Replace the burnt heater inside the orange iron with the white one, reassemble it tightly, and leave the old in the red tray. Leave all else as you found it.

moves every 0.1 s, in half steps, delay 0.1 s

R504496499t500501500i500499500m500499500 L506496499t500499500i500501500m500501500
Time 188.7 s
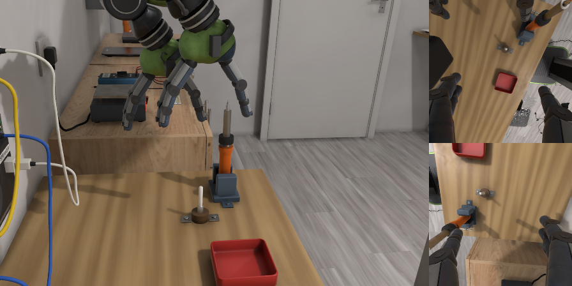C524 R479571444500600500406500467126t500425646i512574647m488574647e539485465 L499558418500600500594500533126t500575645i512426647m488426647e562470397

R499496496501506506500t500509500i500491500m500491500 L514508500508500503500t500491500i500509500m500509500
R491496491504518512500t500512500i500488500m500488500 L528524500523502509500t500488500i500512500m500512500
R486496488504526518500t500511500i500489500m500489500 L540538500536502513500t500489500i500511500m500511500
R486494484505532522500t500510499i500490499m500490499 L545538502541502517500t500489500i500511500m500511500
R488494484505534522500t500511500i500489500m500489500 L543536506543502516500t500489500i500511500m500511500
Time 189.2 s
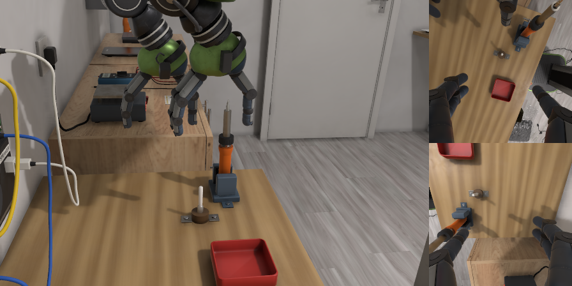C524 R476571442491600503402492480105t500438646i512560647m488560647e542487465 L504564419494598518595500532105t500562646i512439647m488439647e574485392

R486492486505536522500t500511500i500489500m500489500 L542532510543500518500t500489500i500511500m500511500
R488492488503536520500t500512500i500488500m500488500 L540528515543500518500t500489500i500511500m500511500
R490490487501536518500t500511500i500489500m500489500 L538524515541498518500t500489500i500511500m500511500
R494488487500536516500t500511500i500489500m500489500 L538520515541496520500t500489500i500511500m500511500
R496486484500536514500t500511500i500488500m500488500 L540516513541494520500t500489500i500512500m500512500
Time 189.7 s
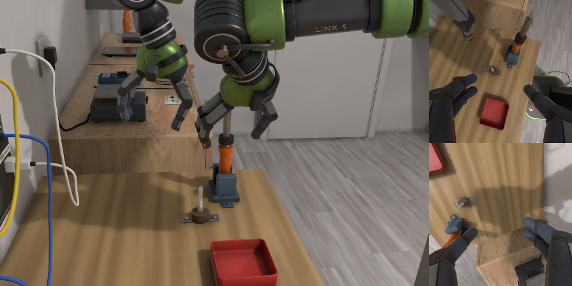C524 R472569439478597510403477508072t500455646i512544647m488544647e547491465 L512570423480585548594503534072t500545646i512456647m488456647e590498385

R498486484500536514500t500503500i500497500m500497500 L540512513539492521500t500489500i500512500m500512500
R500486486498538514500t500515497i500489498m500489498 L540506511539490521500t500488500i500512500m500512500
R504484487498538512500t500502500i500499500m500499500 L540502511540490523500t500488500i500512500m500512500
R506482487495538511500t500514497i500489498m500489498 L538498509538488523500t500487500i500513500m500513500
R510484484495538509500t500498501i500500501m500500501 L538496509538486523500t500495499i500504499m500504499
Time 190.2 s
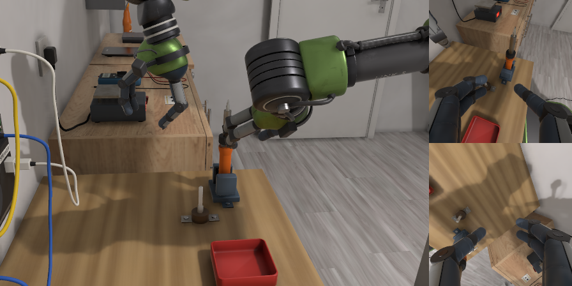C524 R472566436473595516411469533051t500466645i512534646m488534646e550494466 L519572425464565567591507541042t500530646i512471647m488471647e603505382

R510484484493538509500 L537492507536482523500t500484495i500512497m500512497
R514482484493538507500 L539488503536480523500t500495499i500503499m500503499
R516480482493538505500i500502500m500502500 L538486501534478524500t500486495i500511497m500511497
R518480481492540503500 L538482497532476524500t500504502i500499501m500499501
R520482481490540503500 L540480494529474522500
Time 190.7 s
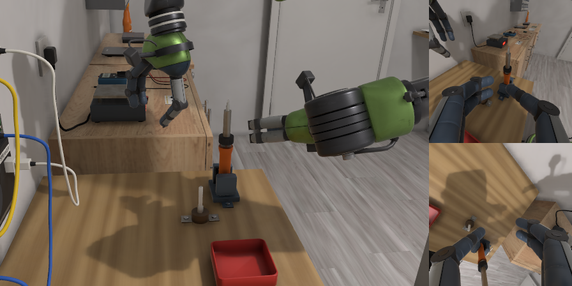C524 R475562432474594520429467562052t500465645i512534647m488534647e556498467 L528568427442534574581510558015t500515642i512483645m488483645e624511381

R522480481490538501500 L539478490529472520500
R526480480488538500500 L539476488527470520500
R527478478488538498500 L540474486525468519500
R529478478488538498500 L540472484523464519500
R531478477487536496500 L542472482521462517500
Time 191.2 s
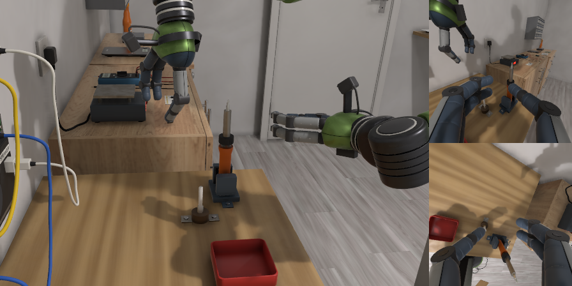C524 R480558427479596519449473582052t500465645i512534647m488534647e560500468 L535563424424511564565508575025t500522645i512479646m488479646e638512382

R533476475485536494500 L544472480518460514500
R535476475485536494500 L543472478516460512500
R537474473485536492500 L545472475513458508500
R539474472482534490500 L545472475511456507500
R538472470482534488500 L549470475506454503500
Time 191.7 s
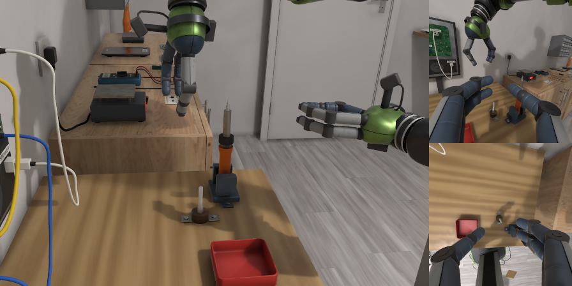C524 R487553421489599513474485595052t500465645i512534647m488534647e566503469 L544556418407497537537502593026t500522645i512479646m488479646e658510383

R540470470482534488500 L550470479504454497500
R540470470482532488500 L552470481501456494500
R533474477484524490500 L544480486499464492500
R520484487491514493500 L529492490
hold
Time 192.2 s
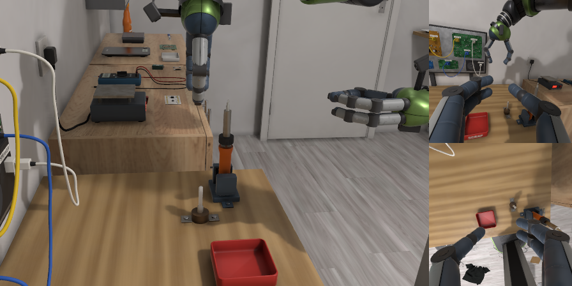C524 R496547415499600501496499600052t500465645i512534647m488534647e571505471 L554550413400499506506500600026t500522645i512479646m488479646e676503371

hold
hold
hold
hold
hold
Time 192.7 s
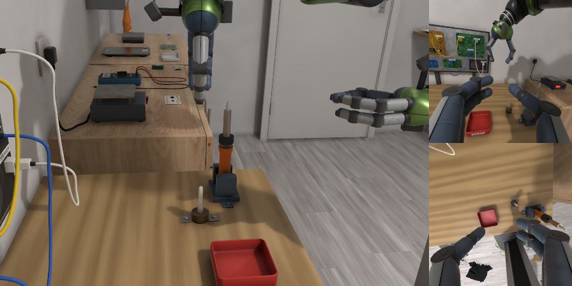C524 R496546415500600500498500600052t500465645i512534647m488534647e571505471 L554550413400499504504501600026t500522645i512479646m488479646e677502368

R504498501 L505498503
hold
hold
hold
B500500499
B500500491
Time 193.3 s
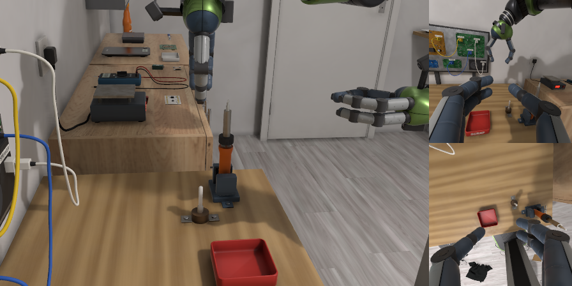C524 R496546415500600500498500600052t500465645i512534647m488534647e571505471 L555550413400499504504500600026t500522645i512479646m488479646e677502368

B500500475
B500500459
B500500446
B500500438
B500500434
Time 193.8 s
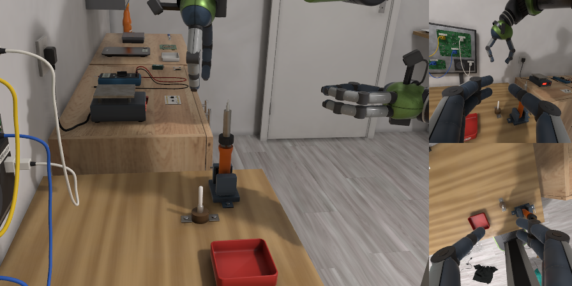C524 R494546438500600500514500599052t500465645i512534647m488534647e577505482 L551550427402499521521500598026t500522645i512479646m488479646e664502363

L503498501 B500500436
R503498501 B500500443
B500500456
B500500471
hold
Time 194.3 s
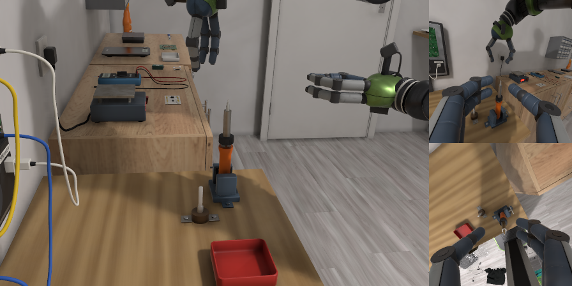C524 R496546466500600500532500595052t500465645i512534647m488534647e586505493 L550550444408499539539501592026t500522645i512479646m488479646e649502359

hold
hold
hold
hold
hold
hold
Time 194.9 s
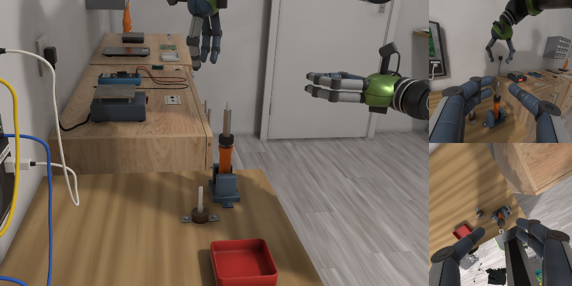C524 R496546466500600500532500595052t500465645i512534647m488534647e586505493 L550550444408499539539500592026t500522645i512479646m488479646e649502359

R503490501e500490500 L503490501e500492500
R503476501e500478500 L503478501e500478500
R502468499e500468500 L503468501e500468500
R503472501e500472500 L503472501e499472503
hold
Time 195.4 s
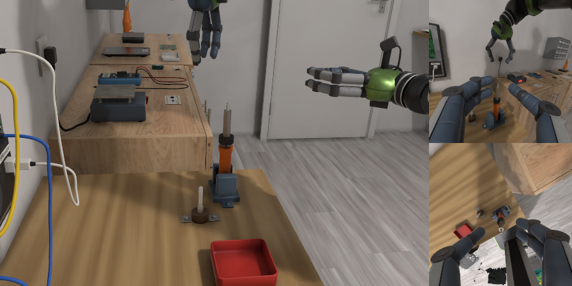C524 R496542466500600500532500595052t500465645i512534647m488534647e586501493 L550546444408499539539500592026t500522645i512479646m488479646e649498359

hold
hold
hold
hold
hold
R513526495t500505500i500495500m500495500
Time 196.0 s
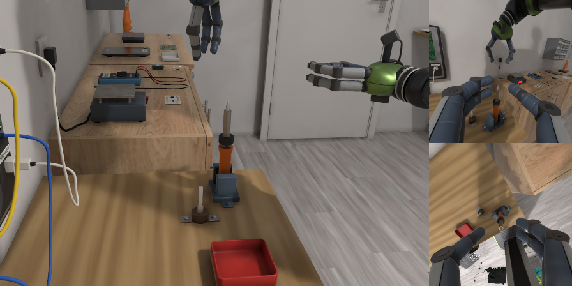C524 R496541466500600500532500595052t500465645i512534647m488534647e586500493 L550545444408499539539500592026t500522645i512479646m488479646e649497359

R527558490
R538588486t500505500i500495500m500495500
R543602483
R547610481t500510498i500493499m500493499
R547612481t500501500i500499500m500499500
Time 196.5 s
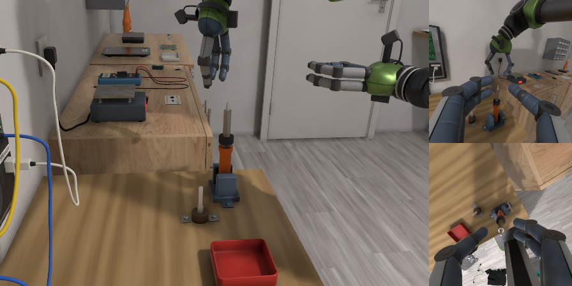C524 R503560463501600500532499595040t500471645i512529646m488529646e594503493 L550545444408499539539500592026t500522645i512479646m488479646e649497359

R540606485t500499500
R530594488
R519578494
R510560497
R504536500
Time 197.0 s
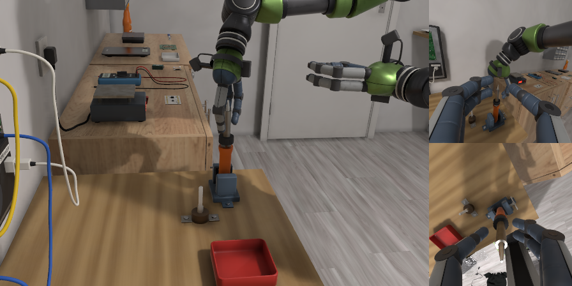C524 R509581461501600500532499595041t500471645i512528647m488528647e597504493 L550545444408499539539500592026t500522645i512479646m488479646e649497359

hold
hold
hold
R504512500500498500500t500504500i500496500m500496500
R504524500i500495500m500495500
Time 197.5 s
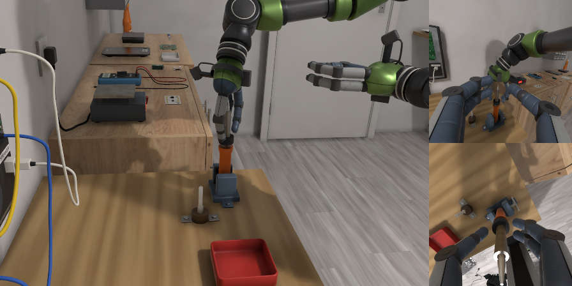C524 R510583460500600500532500595040t500471645i512528647m488528647e597504492 L550545444408499539539500592026t500522645i512479646m488479646e649497359

R504524500t500505500
Rt500504500i500495500m500495500
Rt500504500i500495500m500495500
R503498501498498501500t500504500i500495500m500495500
Rt500499500i500495500m500495500
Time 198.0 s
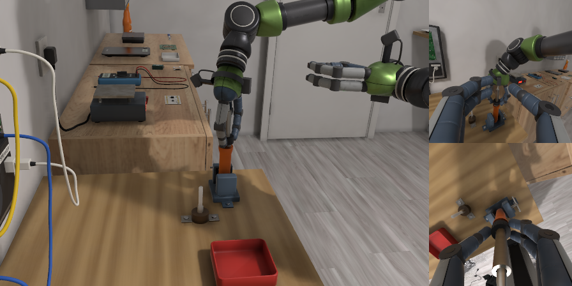C524 R510587460500600500531500595027t500477645i512521647m488521647e596503492 L550545444408499539539500592026t500522645i512479646m488479646e649497359

Rt500499500i500499500m500495500
Rt500507498i500496499m500496499
R502498499500498500500t500521492i500487495m500487495
Rt500531485i500477490m500478490
R502498499500496500500t500525489i500480492m500481492 L502500499
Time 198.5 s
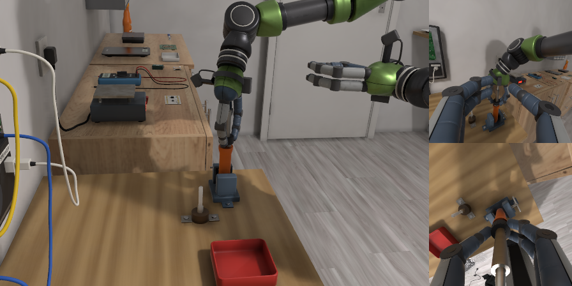C524 R510587460500600500530500595022t500479644i512519646m488518646e596503492 L550545444408499539539500592026t500522645i512479646m488479646e649497359

R501498502501484502500t500521491i500482493m500483493
R501496502500468500500t500522490i500481492m500482492
R501496502500448500500
R501498502500430500500
R501498502500408500500t500524489i500480492m500481492
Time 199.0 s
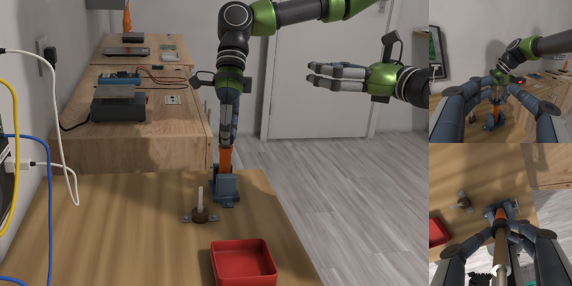C524 R510587460500600501501499600021t500479644i512518646m488518646e590502492 L550545444408499539539500592026t500522645i512479646m488479646e649497359

R500496500500390500500t500527487i500478491m500479491
R500496500500380500500t500530485i500476489m500476489
R500496500499378498500
R500496500499378498500
R500496500499378498500
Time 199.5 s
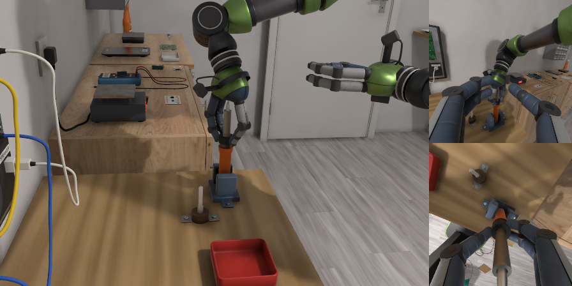C524 R510587461499600500429499570021t500480644i512518646m488517646e577496489 L550545444408499539539500592026t500522645i512479646m488479646e649497359

R500496500500378500500
R500496500500378500500
R499496498502378499500
R501496497502376499500
R501496497502376499500
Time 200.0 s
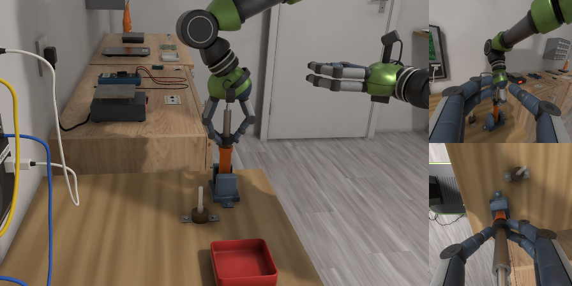C524 R510587461500600500404500474021t500480644i512518646m488517646e563486479 L550545444408499539539500592026t500522645i512479646m488479646e649497359

R501496497500376500500
R501496497500378500500
R501496497501378502500
R503496496501376502500
R503496496501376502500
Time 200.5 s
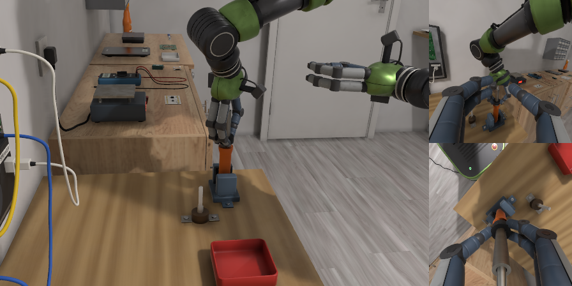C524 R510587461501600499466499406021t500480644i512518646m488517646e574492476 L550545444408499539539500592026t500522645i512479646m488479646e649497359

R503496496501376502500
R504496498501376502500
R504496498501376502500
R504496498501376502500
R504496498499378503500
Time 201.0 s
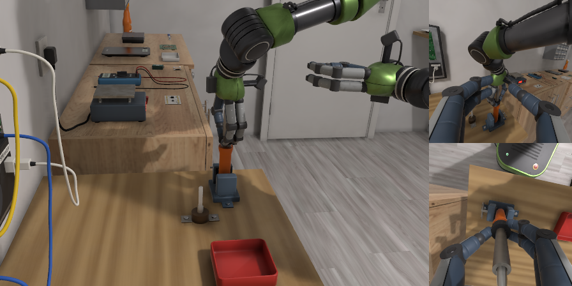C524 R510587461502600500557499418021t500480644i512518646m488517646e592501483 L550545444408499539539500592026t500522645i512479646m488479646e649497359

R504496498499378503500
R504496500499380503500
R504496500499386503500
R503496501498418505500
hold
